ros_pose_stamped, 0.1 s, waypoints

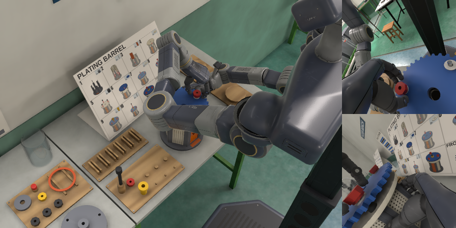R 456 -35 85, -39 91 -14, 92 39 0, 87, tips 15 -8 124, 21 94 126, 4 94 126, -13 94 122, -28 91 108. L 422 -53 181, 0 1 -100, 90 44 0, 35, tips 15 -22 124, 24 -72 126, 6 -72 125, -10 -41 66, -21 -39 59. Base. Camera -102 819 1331, 37 -50 -78, -79 -61 2
right_pose: {position: {x: 0.4564, y: -0.0346, z: 0.0850}, orientation: {x: -0.416, y: -0.630, z: -0.361, w: 0.547}}
right_gripper: {position: 0.0867}
right_thumb: {thumb_x: 0.0149, thumb_y: -0.0079, thumb_z: 0.1243}
right_index: {index_x: 0.0206, index_y: 0.0937, index_z: 0.1258}
right_middle: {middle_x: 0.0042, middle_y: 0.0939, middle_z: 0.1263}
right_ring: {ring_x: -0.0127, ring_y: 0.0937, ring_z: 0.1217}
right_little: {little_x: -0.0280, little_y: 0.0915, little_z: 0.1084}
left_pose: {position: {x: 0.4223, y: -0.0527, z: 0.1805}, orientation: {x: -0.530, y: -0.848, z: -0.004, w: 0.002}}
left_gripper: {position: 0.0352}
left_thumb: {thumb_x: 0.0150, thumb_y: -0.0215, thumb_z: 0.1244}
left_index: {index_x: 0.0239, index_y: -0.0717, index_z: 0.1256}
left_middle: {middle_x: 0.0062, middle_y: -0.0718, middle_z: 0.1253}
left_ring: {ring_x: -0.0098, ring_y: -0.0406, ring_z: 0.0663}
left_little: {little_x: -0.0210, little_y: -0.0395, little_z: 0.0594}
base: {forward: 0.0000, left: 0.0000, turn_left: 0.000}

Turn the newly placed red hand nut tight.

right_pose: {position: {x: 0.4563, y: -0.0345, z: 0.0850}, orientation: {x: -0.416, y: -0.630, z: -0.360, w: 0.547}}
right_gripper: {position: 0.0724}
right_thumb: {thumb_x: 0.0155, thumb_y: 0.0206, thumb_z: 0.1274}
right_index: {index_x: 0.0198, index_y: 0.0757, index_z: 0.1264}
right_middle: {middle_x: 0.0041, middle_y: 0.0865, middle_z: 0.1250}
right_ring: {ring_x: -0.0128, ring_y: 0.0894, ring_z: 0.1224}
right_little: {little_x: -0.0280, little_y: 0.0918, little_z: 0.1089}
left_pose: {position: {x: 0.4216, y: -0.0531, z: 0.1806}, orientation: {x: -0.238, y: -0.971, z: -0.001, w: 0.000}}
left_gripper: {position: 0.0346}
left_thumb: {thumb_x: 0.0153, thumb_y: -0.0224, thumb_z: 0.1245}
left_index: {index_x: 0.0238, index_y: -0.0710, index_z: 0.1256}
left_middle: {middle_x: 0.0061, middle_y: -0.0712, middle_z: 0.1253}
left_ring: {ring_x: -0.0098, ring_y: -0.0406, ring_z: 0.0659}
left_little: {little_x: -0.0207, little_y: -0.0395, little_z: 0.0595}
base: {forward: 0.0005, left: -0.0003, turn_left: 0.000}
